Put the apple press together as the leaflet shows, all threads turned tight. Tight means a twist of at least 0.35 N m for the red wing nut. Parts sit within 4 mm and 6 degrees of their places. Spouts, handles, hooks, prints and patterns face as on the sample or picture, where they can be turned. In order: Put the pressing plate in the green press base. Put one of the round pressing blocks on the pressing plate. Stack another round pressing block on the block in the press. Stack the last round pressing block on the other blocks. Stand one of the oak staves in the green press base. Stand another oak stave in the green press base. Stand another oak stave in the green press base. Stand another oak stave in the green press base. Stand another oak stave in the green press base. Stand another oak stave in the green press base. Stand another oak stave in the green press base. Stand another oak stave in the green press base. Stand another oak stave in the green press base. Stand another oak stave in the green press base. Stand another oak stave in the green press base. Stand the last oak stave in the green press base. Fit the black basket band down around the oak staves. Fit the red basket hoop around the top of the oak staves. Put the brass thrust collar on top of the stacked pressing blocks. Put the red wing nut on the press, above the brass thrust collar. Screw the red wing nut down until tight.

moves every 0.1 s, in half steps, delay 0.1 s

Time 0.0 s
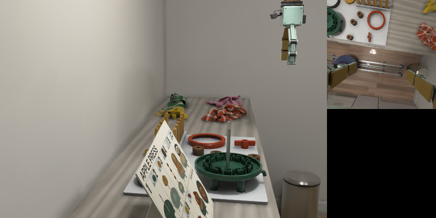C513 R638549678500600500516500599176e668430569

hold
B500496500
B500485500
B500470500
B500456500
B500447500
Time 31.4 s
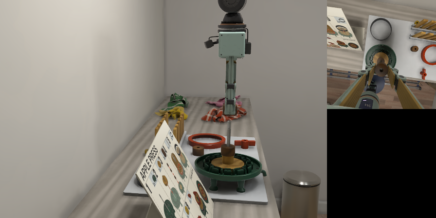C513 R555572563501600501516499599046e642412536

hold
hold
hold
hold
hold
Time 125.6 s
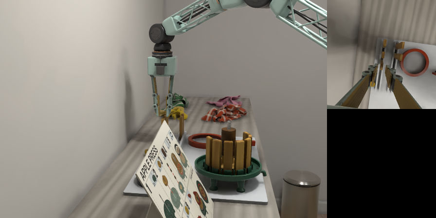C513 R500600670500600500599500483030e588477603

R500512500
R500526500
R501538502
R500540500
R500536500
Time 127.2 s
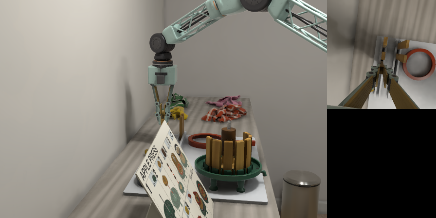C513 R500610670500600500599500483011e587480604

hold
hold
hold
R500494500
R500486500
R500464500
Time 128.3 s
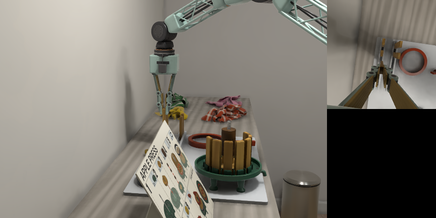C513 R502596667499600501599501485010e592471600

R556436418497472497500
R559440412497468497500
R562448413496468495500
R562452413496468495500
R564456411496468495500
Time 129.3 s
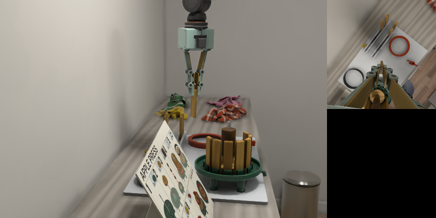C513 R532569624498600502593501537010e622429568

R567470406497468497500
R566472404496468495500
R566476404496468495500
R566480404496468495500
R569486405496470495500
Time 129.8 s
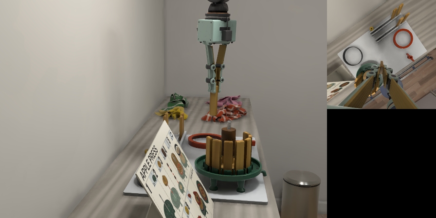C513 R549561601498600502579500562010e640416551

R567494406496472495500
R559508415496480495500
R547520431497488497500
R527532458496494498500
R513534481
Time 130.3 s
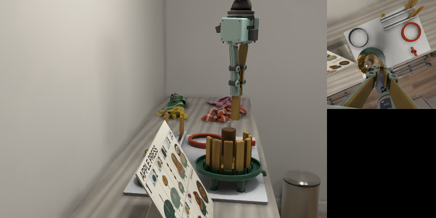C513 R564561579499600502565499576010e655409539

R503524497
R501510502497500497500
hold
hold
R499518498
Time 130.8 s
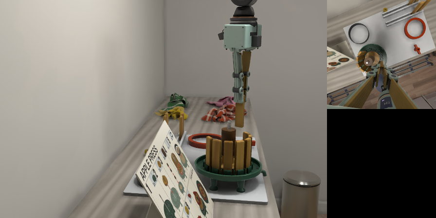C513 R566566576500600500564500577010e653409539

R497536500
R498564501
R498580501
R500590500
R500586500
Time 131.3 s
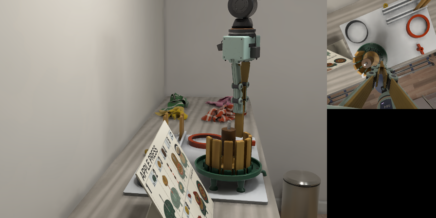C513 R566577576501600500564500577010e645412543

R502566499
R500548500
R502532499
R500528500
R500524500
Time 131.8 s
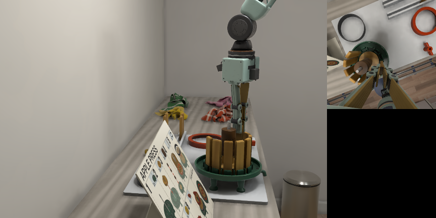C513 R566593576500600500564500577010e634417547

R500518500
R500512500
R500508500
R498506501
hold
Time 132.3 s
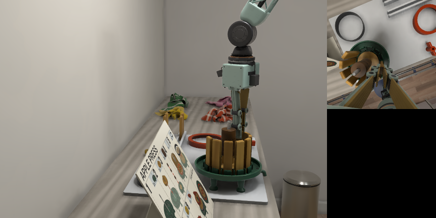C513 R566598576500600500564500577010e631419548

hold
R500506500500500500512
hold
hold
hold
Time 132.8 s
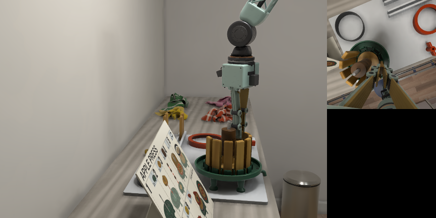C513 R566598576500600500564500577013e631419548

hold
hold
hold
hold
R500482500
R500464500
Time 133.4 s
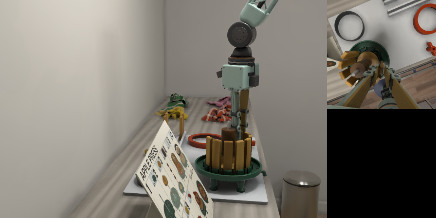C513 R566598576500600500564500577022e631419549

R500438503
R495426510500502500508
R485428534500506500500
R474442562500510500500
R460462589499520498500
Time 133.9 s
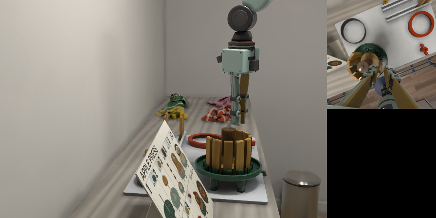C513 R565584579499600501565500576026e640414545

R454474603499528498500
R449488609500532500500
R450496611503534500500
R453500611503536500500
R451504612503536500500
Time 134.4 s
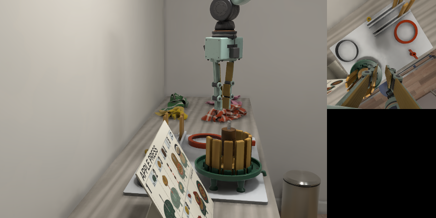C513 R554577604500600498581501559030e634420558

R452510610504534502500
R450514611506534500500
R452516610506534500500
R450518611504534502500
R452522610505534503500
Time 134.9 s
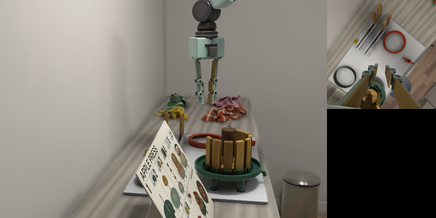C513 R542579631501600498595499532030e622431574

R452524610505536503500
R452528607504536502500
R452532607504534502500
R452540607504532502500
R454544603505532503500
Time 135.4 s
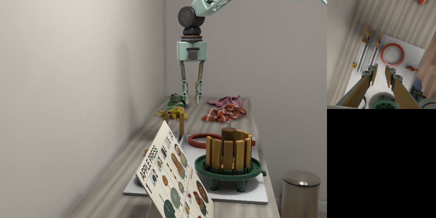C513 R530584659502600498600498502030e610448592

R459554593504524505500
R467560575504516505500
R479556547
R490546519
R497526503
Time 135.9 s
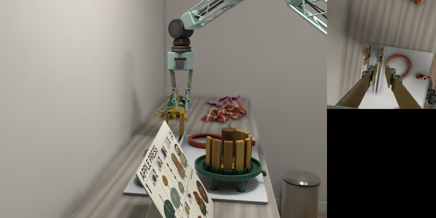C513 R521597679501600498599499484030e601467607

R500512500504500502500
hold
hold
R500512500
R500524500
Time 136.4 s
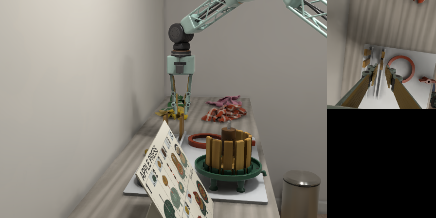C513 R520600680500600500599500484030e601468607

R501538502
R501540502
R500534500
R499524498
R500512500
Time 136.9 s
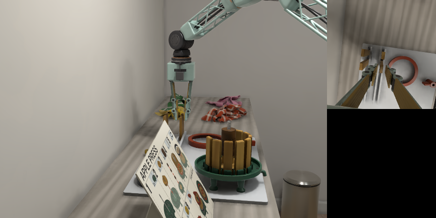C513 R520608680500600500599500484030e599471609

R500506500
hold
hold
R500500500500500500470
hold
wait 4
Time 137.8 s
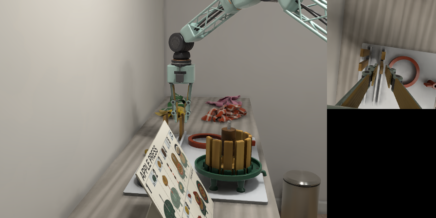C513 R520610680500600500599500484030e599472609

hold
hold
hold
hold
hold
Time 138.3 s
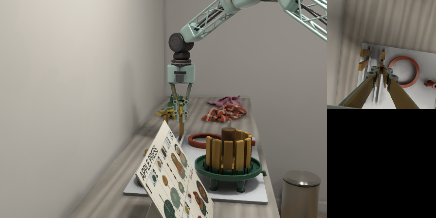C513 R520610680500600500599500484010e599472609

hold
R500496500
R500490500
R500476500
R500456500
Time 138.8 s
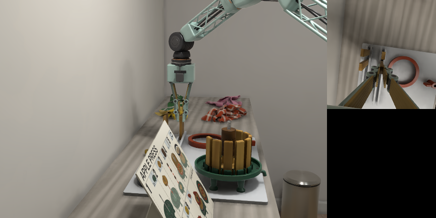C513 R520609680500600500599500484010e599471609

R502434490
R505418472
R509416445
R510422423
R513432407
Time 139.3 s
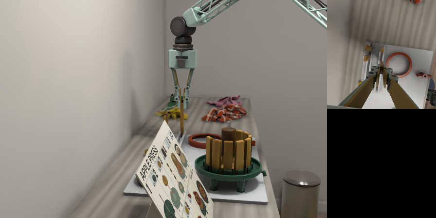C513 R521591672499600501599501484010e603461602

R515440400
R517446396
R517450394
R516454392
R516456392
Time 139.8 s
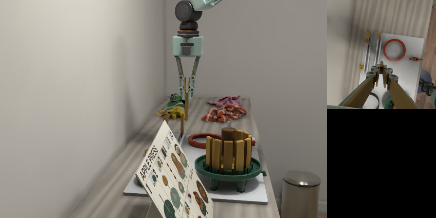C513 R525577646499600502599502484010e612442584

R517460391
R519462389
R517464388
R517466388
R516470386
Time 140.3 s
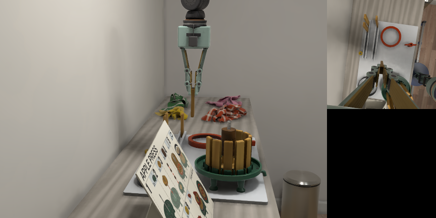C513 R530567618499600502599501484010e620429566

R516472386
R518474385
R518478385
R518484385
R516490384
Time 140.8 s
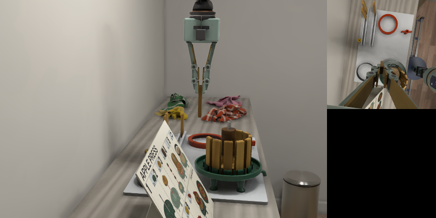C513 R534560589499600502599501484010e630420549

R517500391
R515514406
R509528434
R504536465
R501530489
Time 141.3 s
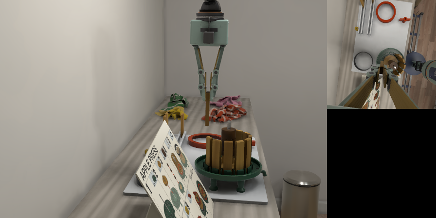C513 R537563566500600502599500484010e635416538

R499518498
hold
R500500500
hold
R500508500
R500524500
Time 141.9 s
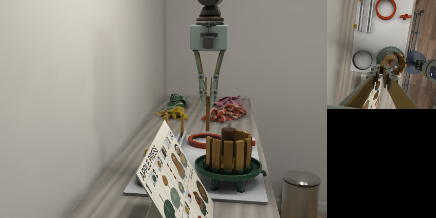C513 R537566566500600500599500484010e633416538

R500550500500502500500
R500574500
R499588498
R500588500
R500576500
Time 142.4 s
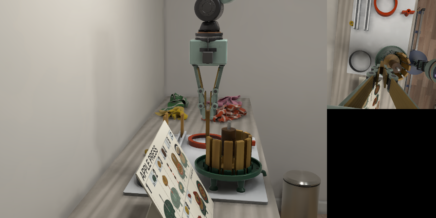C513 R537580566501600500599499483010e625420541

R500556500
R500538500
R502530499
R500526500
R500522500
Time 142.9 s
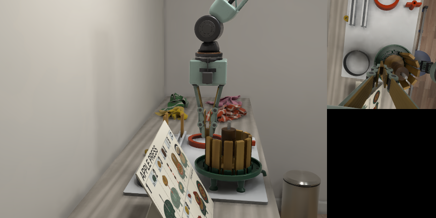C513 R537594566500600500599500483010e617425543

R500516500
R500512500
R500506500
hold
hold
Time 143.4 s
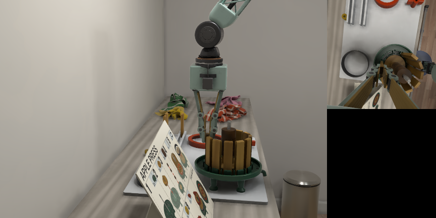C513 R537598565500600500599500483010e615427543

R500504500500500500512
hold
hold
hold
hold
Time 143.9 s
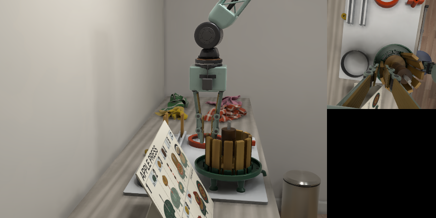C513 R537598566500600500599500483022e614427544

hold
hold
hold
hold
hold
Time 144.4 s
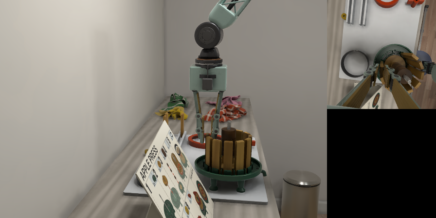C513 R537598565500600500599500483022e614427544

hold
hold
R500484500
R500464500
R501438502
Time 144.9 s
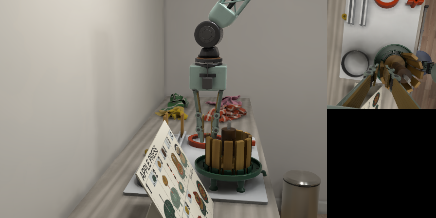C513 R537596566500600500599500483022e615426543

R498428510500500500508
R490430535
R481444561
R472462587
R469474603
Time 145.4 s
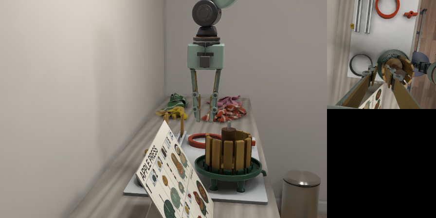C513 R535580574500600500599500483030e623422544

R465486614
R465494614
R465500614
R465502614
R464506615
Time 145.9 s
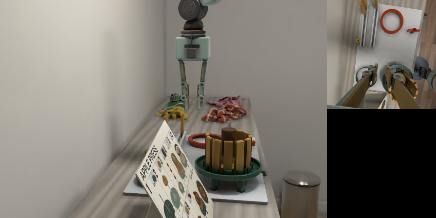C513 R527577602501600499599499483030e617428558

R464510615
R464514615
R467516615
R465516614
R465520614
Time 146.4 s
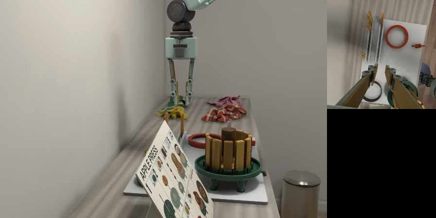C513 R518579630501600498599499483030e608440574

R465524614
R467526612
R466530611
R464534609
R467538609
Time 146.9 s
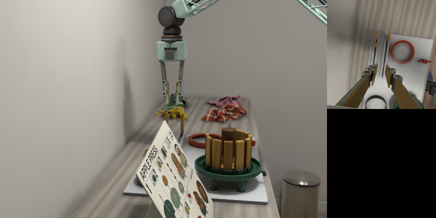C513 R509584658501600498599498483030e599457592

R467544607
R471552596
R474560577
R483556548
R493546522
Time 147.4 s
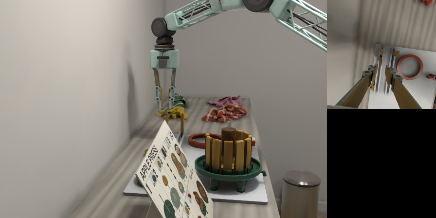C513 R502596681501600498599498483030e590481609

R498524504
R498512501504498502500
R500502500
hold
R500502500
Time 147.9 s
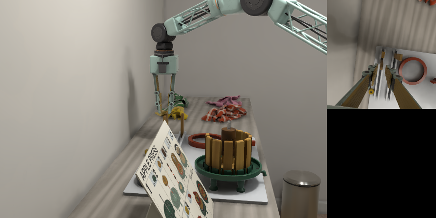C513 R502600683500600500599500484030e589484610

R498512501
R500524500
R500536500
R500540500
R500536500
